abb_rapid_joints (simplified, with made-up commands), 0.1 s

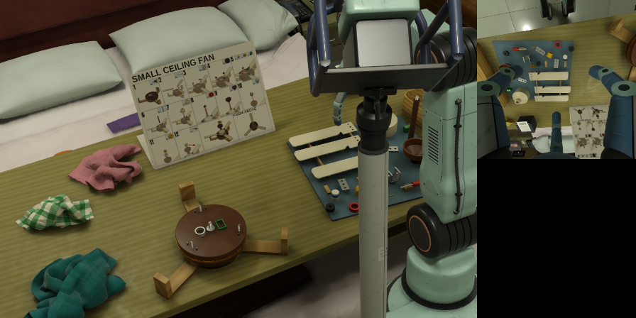R joints 4 -3 105 -1 71 -56, 375 -31 327, -2 -2 -100, 61 79 -3, 114, tips 0 -66 147, 56 32 147, -56 32 147. Torso joints 266. Base. Camera -707 728 1290, 70 -28 -65, -42 -91 -6
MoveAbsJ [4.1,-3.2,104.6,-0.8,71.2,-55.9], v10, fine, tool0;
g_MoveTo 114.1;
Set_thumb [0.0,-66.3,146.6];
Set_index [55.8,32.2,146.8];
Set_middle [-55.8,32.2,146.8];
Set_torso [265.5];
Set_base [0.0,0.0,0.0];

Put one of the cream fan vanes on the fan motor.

MoveAbsJ [4.4,1.9,103.0,-2.0,67.9,-37.3], v300, fine, tool0;
g_MoveTo 98.4;
Set_thumb [0.0,-60.3,146.6];
Set_index [45.8,26.2,146.8];
Set_middle [-45.8,26.2,146.8];
Set_base [-0.2,-0.1,0.0];
